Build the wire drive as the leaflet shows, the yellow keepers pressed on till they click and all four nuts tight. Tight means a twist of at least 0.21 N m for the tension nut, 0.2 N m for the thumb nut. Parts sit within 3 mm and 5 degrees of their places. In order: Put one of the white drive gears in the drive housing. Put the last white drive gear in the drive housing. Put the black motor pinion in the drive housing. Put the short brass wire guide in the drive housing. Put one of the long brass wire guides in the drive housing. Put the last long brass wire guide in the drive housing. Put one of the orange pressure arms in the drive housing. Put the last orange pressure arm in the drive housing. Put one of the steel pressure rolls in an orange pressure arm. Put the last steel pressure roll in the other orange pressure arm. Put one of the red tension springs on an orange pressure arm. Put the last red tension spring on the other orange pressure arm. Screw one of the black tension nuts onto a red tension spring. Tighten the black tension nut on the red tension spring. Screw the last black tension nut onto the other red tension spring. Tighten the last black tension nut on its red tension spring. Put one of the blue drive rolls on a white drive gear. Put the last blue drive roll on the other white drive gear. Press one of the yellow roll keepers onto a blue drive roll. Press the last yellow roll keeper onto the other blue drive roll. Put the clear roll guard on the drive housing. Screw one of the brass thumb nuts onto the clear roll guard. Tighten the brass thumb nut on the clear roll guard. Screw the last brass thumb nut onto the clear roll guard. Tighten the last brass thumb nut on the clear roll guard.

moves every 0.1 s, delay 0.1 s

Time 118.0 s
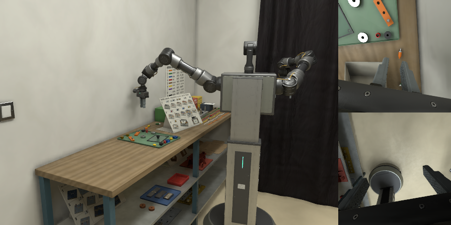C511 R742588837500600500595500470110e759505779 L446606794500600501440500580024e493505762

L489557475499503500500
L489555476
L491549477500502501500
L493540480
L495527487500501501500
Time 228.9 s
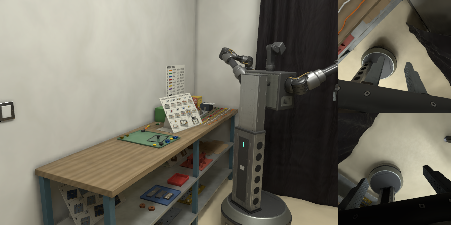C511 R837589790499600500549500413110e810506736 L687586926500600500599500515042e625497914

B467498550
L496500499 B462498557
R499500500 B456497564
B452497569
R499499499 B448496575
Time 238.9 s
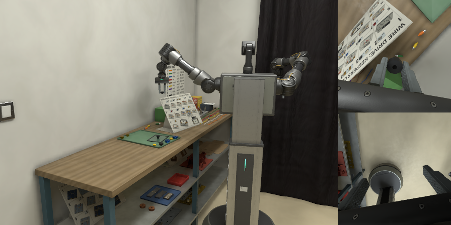C511 R736588838500600500596500473110e756506781 L493576836501600500401501515029e502493775

L502499501 B554496425
B556496421
R502501499 B557496419
B557496422
R500500498 B555496423
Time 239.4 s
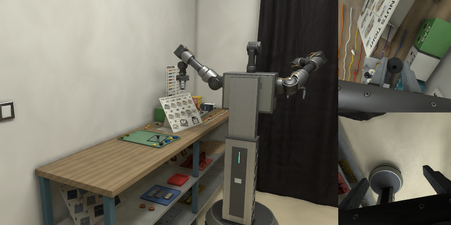C511 R776588831500600500585500448110e780506770 L543576897500600500409501542029e534493836

L501499498 B551496429
B544497438
L499498497501500500500 B539498446
R498498498 L497499497 B531498457
B523499467
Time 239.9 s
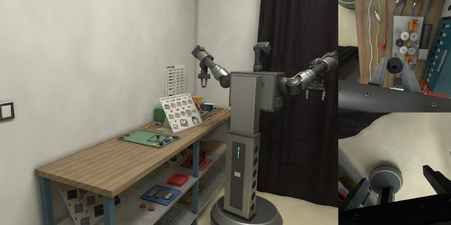C511 R806589817500600500572500430110e796506757 L593576933500600500420500560029e570493875

R498498500 L497500499 B514499480
R497498500
R497498500 L496499498
hold
hold
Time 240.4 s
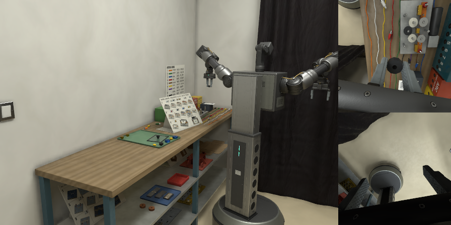C511 R809588816500600500570500428110e798506756 L600576937500600500422500563029e575493880

R501501500
hold
hold
hold
hold
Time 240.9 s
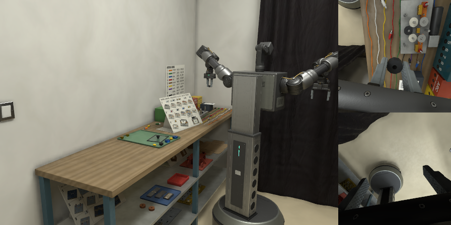C511 R809588815500600500569500428110e798506755 L601576937500600500423500563029e576493880

hold
hold
L499507505500494500500
L495516511500486500500
L490529520500476500500
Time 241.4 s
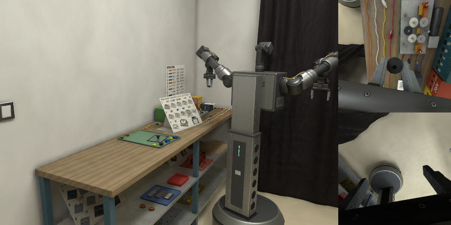C511 R810588815500600500569500428110e798506755 L600578939500600500417500556029e576495882

L485538527500468500500
L482545531500462500500
L479548532500458500500
L478548530501458501500
L476548528501458501500
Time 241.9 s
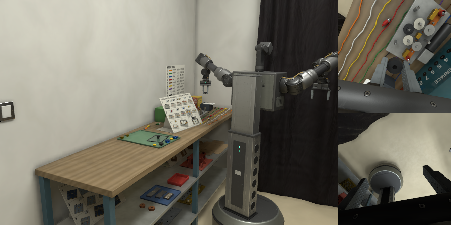C511 R809588815500600500569500428110e798506755 L591600953500600499400500497029e576513896

L475546526501460500500
L474543524501462500500
L477536519501468500500
L481529514501474501500
L488519509501482500500
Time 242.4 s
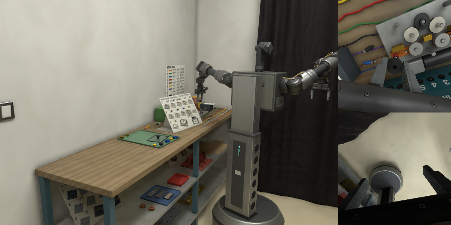C511 R809588815500600500569500428110e798506755 L579619964500600499419500441029e579529904

L492512506501489500500
L497505503501495500500
hold
hold
hold
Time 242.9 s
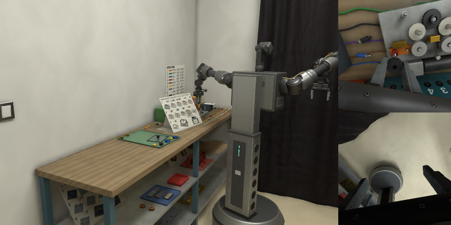C511 R809588815500600500569500428110e798506755 L577623965500600500426500433029e580532905

L500507499
L500515499
L500516499
L500510500
L500506500500502500500
L500505500500505500500
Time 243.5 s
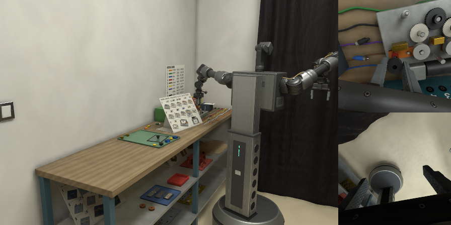C511 R809588815500600500569500428110e798506755 L577628965500600500425500433029e580535906

L500504500500511500500
L500504500500516500500
L500505500500517500500
L500507500500515500500
L500505500500510500500
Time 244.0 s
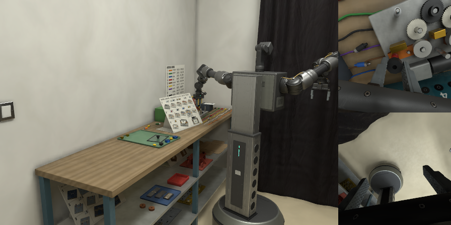C511 R809588815500600500569500428110e798506755 L577631965500600500413500451029e581535907

hold
hold
hold
L500502499500524499500
L500502499500548500500
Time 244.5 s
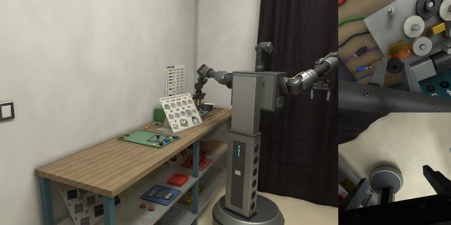C511 R809588815500600500569500428110e798506755 L577631965500600500409500458029e581535907

L500502499500562500500e509488503
L500502499500564500500
L500502499500564500500
L500502498500564500500
L500502498500563500500
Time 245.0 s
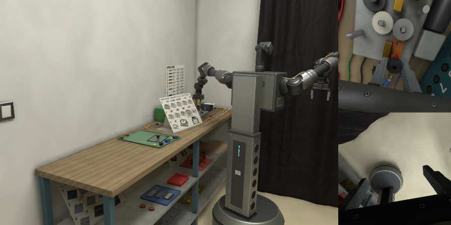C511 R809588815500600500569500428110e798506755 L577631965501600501418500557029e585529908

L499502498500564501500
L499502498500564501500
L499502498500565501500e518492506
L499502499500564501500
L498502499500563501500
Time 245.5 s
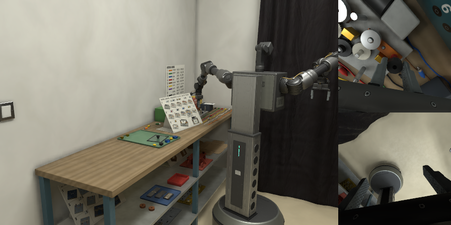C511 R809588815500600500569500428110e798506755 L578631965501600500513500599029e593525910

L498502499500563500500
L498502499500564500500
L498502499500565500500
L498502500500564500500
L498502500501563500500
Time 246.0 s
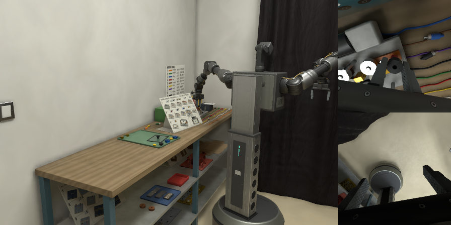C511 R809588815500600500569500428110e798506755 L577632965501600500594500535029e599525912

L498502500501563500500
L498502500500563500500
L499502501500564500500e506505503
L499502501500564500500e502502501
L499502501500564500500e499501500
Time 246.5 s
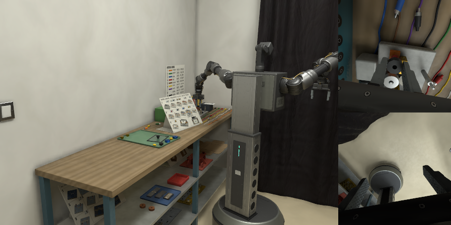C511 R809588815500600500569500428110e798506755 L577632965500600500575500434029e603527914

L499502501500564500500e500501500
L499502501500559500500e499500499
L500502500500539500500
L500502500500518500500
hold
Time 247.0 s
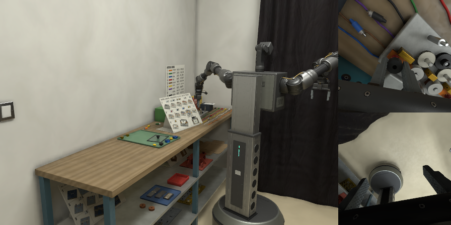C511 R809588815500600500569500428110e798506755 L577632965500600500496500400029e603527914

hold
L500502500500500500510
hold
hold
hold
